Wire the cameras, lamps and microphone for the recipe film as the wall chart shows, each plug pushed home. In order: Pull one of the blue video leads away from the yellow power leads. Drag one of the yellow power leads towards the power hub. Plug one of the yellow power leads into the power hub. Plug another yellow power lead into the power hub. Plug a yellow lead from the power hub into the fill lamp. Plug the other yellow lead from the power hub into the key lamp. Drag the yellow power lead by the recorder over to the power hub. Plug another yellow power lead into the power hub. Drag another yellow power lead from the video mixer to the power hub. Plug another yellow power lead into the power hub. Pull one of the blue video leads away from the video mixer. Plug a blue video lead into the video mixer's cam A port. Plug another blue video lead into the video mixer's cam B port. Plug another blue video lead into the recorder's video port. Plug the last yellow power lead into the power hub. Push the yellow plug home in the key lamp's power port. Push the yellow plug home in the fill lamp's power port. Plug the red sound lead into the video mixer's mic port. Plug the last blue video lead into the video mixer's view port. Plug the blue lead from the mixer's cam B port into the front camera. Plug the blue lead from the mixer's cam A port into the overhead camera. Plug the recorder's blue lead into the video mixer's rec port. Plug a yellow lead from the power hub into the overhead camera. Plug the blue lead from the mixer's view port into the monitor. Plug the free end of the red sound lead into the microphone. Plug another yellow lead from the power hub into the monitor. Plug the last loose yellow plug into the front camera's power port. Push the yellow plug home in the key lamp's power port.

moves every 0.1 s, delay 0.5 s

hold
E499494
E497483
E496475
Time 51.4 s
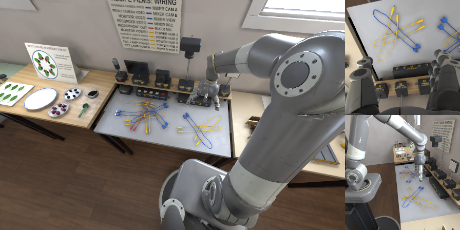C558 R550653371500600500408500539152t500408676i530590678m500590678r470590678e556532288 E523558

E497479
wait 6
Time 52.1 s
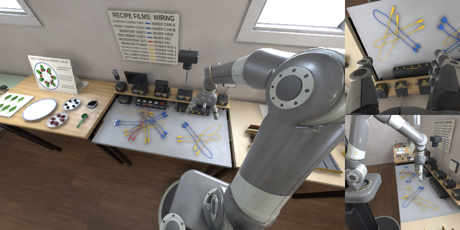C553 R548654371500600500407500538152t500408676i530590678m500590678r470590678e555533287 E522553

hold
Ri500506497r500506497
Ri500517492r500517492
Ri500522488r500522488
Ri500523487r500523487
Ri500518488r500518488
Ri500514489r500514489
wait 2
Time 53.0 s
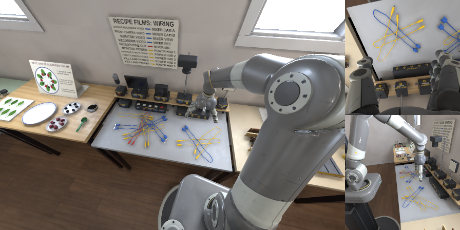C552 R548655371500600500407500538152t500408676i530596676m500590678r470596676e555533287 E522552

Rt500504500m500496500
Rt500512500m500488500
hold
Rt500510499m500490499
Rt500508499m500490499
Rt500508500m500489500
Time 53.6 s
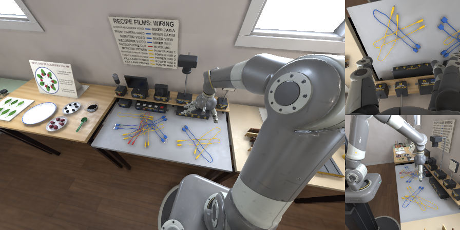C552 R548655371500600500407500538152t500407676i530621661m500590678r470621661e555533287 E522552

Rt500507500m500488500
Rt500507500m500488500
Rt500507500m500488500
Rt500507500m500488500
Rt500508500m500488500
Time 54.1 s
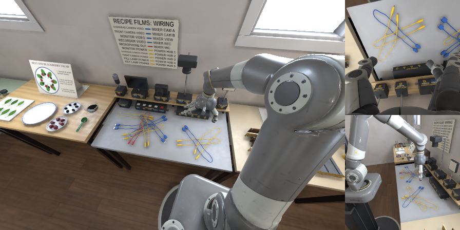C552 R548655371500600500407500538130t500421676i530621661m500575678r470621661e555533287 E522552

Rt500509500m500488498
Rt500509500m500488493
Rt500510499m500488487
Rt500510499m500487484
Rt500510500m500489489
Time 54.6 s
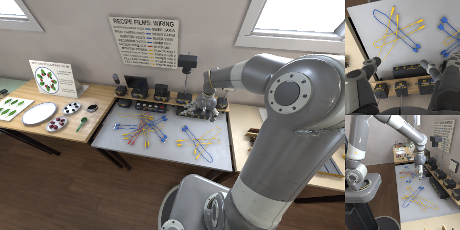C552 R548655371500600500407500538103t500431676i530621661m500557678r470621661e555533287 E522552

Rt500509499m500489494
Rt500512491m500490498
Rt500512487m500487499
Rt500512484m500489500
Rt500512488m500495500
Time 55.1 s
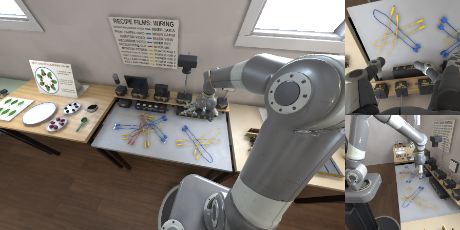C552 R548655371500600500407500538071t500443676i530621661m500537666r470621661e555533287 E522552

Rt500509493m500496500
Rt500507498
Rt500505500
Rt500505501
Rt500507501
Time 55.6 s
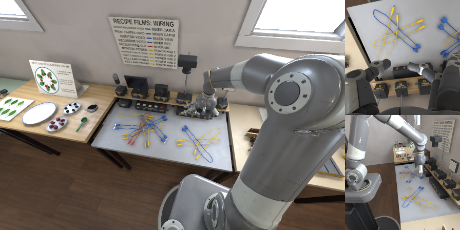C552 R548655371500600500407500538037t500460665i530621661m500521660r470621661e555533287 E522552

Rt500506500
Rt500506500
Rt500505500
Rt500505500
Rt500501499m500497499
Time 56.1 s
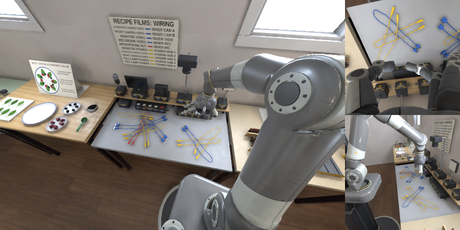C552 R548655371500600500407500538022t500471658i530621661m500517660r470621661e555533287 E522552

Rt500504497i500501499m500492496r500501499
Rt500501499i500504496m500498499r500504496
Rt500502500i500505496m500502501r500505496
Ri500505496r500505496
Ri500505496r500505496
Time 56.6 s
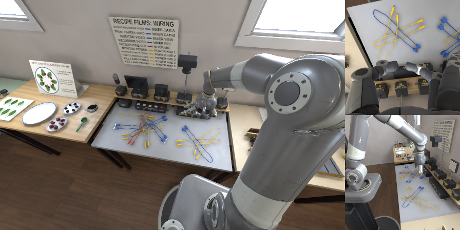C552 R548655371500600500407500538015t500479658i530621661m500517660r470621661e555533287 E522552

Rt500500501
hold
B500500503
B500500509
B500500515
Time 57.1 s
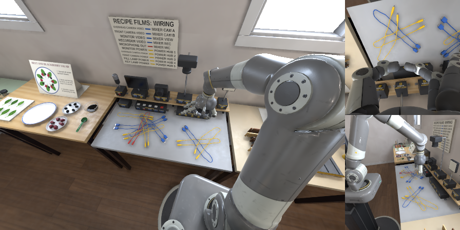C552 R548655371500600500407500538010t500481657i530623659m500515659r470623659e555533287 E522552

B500500521
R499500499 B500500528
B500500534
B500500539
B500500544
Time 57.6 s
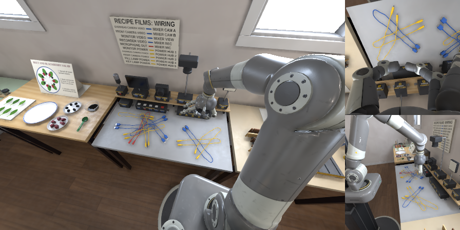C552 R548655371500600500407500538012t500481658i530625657m500516660r470625657e555533287 E522552

B500500549
R499500500 B500500554
B500500558
B500500563
B500500566
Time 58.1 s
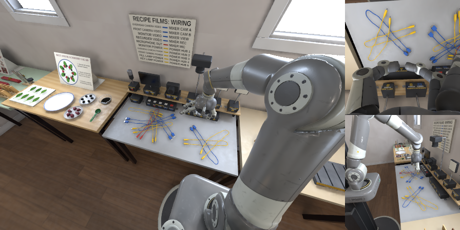C552 R547655371500600500407500538012t500481658i530625657m500516660r470625657e555533287 E522552

B500500570
B500500573
B500500576
B500500579
B500500580
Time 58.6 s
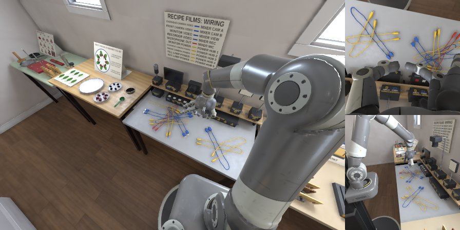C552 R547655371500600500407500538012t500481658i530625657m500516660r470625657e555533287 E522552

B500500581
R500499500 B500500582
B500500583
B500500583
B500500583
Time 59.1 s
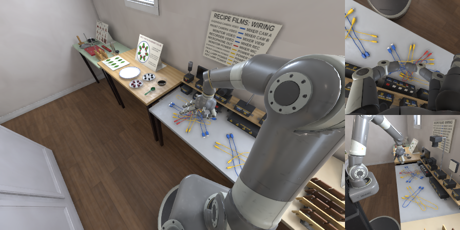C552 R547655371500600500407500538012t500481658i530625657m500516660r470625657e555533287 E522552

B500500582
B500500580
B500500578
B500500577
B500500574
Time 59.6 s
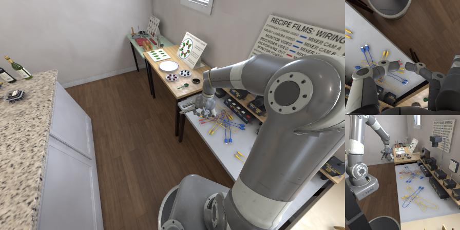C552 R547655371500600500407500538012t500481658i530625657m500516660r470625657e555533287 E522552

B500500570
B500500566
B500500563
B500500559
B500500555
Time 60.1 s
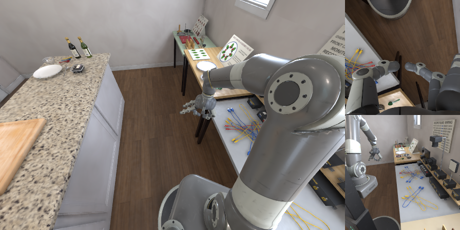C552 R547655371500600500407500538012t500481658i530625657m500516660r470625657e555533287 E522552

R501500500 B500500549
B500500544
B500500539
B500500533
B500500527
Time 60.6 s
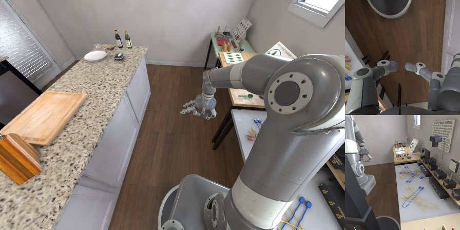C552 R547655371500600500407500538012t500481658i530625657m500516660r470625657e555533287 E522552

R501500500 B500500521
B500500515
R501500500 B500500509
B501500504
B508500500
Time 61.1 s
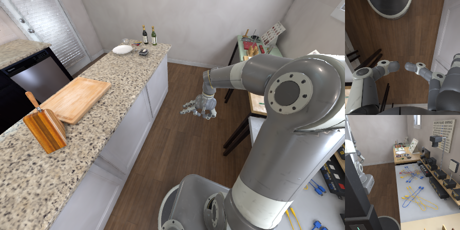C552 R547655371500600500407500538012t500481658i530625657m500516660r470625657e555533287 E522552

R501500500 B520500499
B534500500
B545500500
B553500500
B558500500
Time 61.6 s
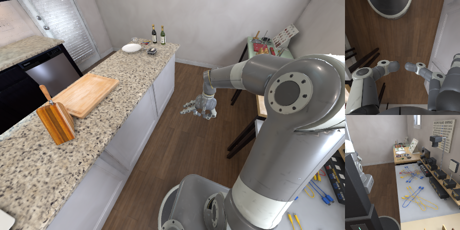C552 R547655371500600500407500538012t500481658i530625657m500516660r470625657e555533287 E522552

B560500500
B559500500
B555500500
B547500500
B537500500
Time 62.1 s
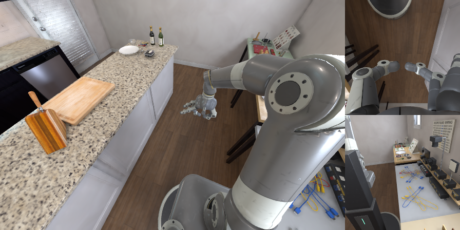C552 R548655371500600500407500538012t500481658i530625657m500516660r470625657e555533287 E522552

B525500500
B512500500
B502500497
B500500491
B501500484
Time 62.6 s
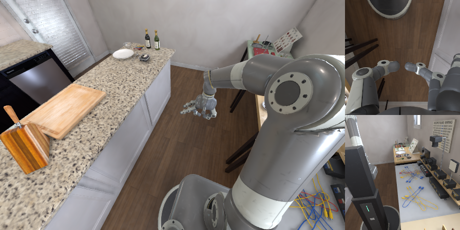C552 R547655371500600500407500538012t500481658i530625657m500516660r470625657e555533287 E522552

B502500476
B503500469
R501499499 B503500463
B504500457
B504500450
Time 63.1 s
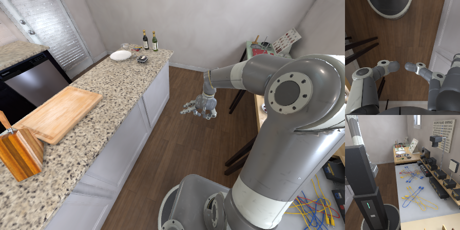C552 R548654371500600500407500538012t500481658i530625657m500516660r470625657e555533288 E522552

B505500445
B506500440
R501500500 B506499435
B506499431
B507499428
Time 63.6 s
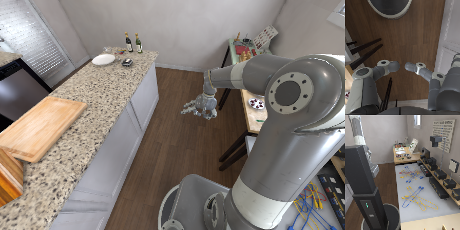C552 R548655371500600500407500538012t500481658i530625657m500516660r470625657e555533287 E522552

B507499425
B507499422
B507499420
B508499419
B508499419
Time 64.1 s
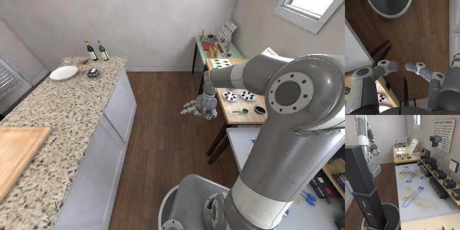C552 R548655371500600500407500538012t500481658i530625657m500516660r470625657e555533287 E522552

B507499419
B507499419
B507499421
B507499423
B507499425
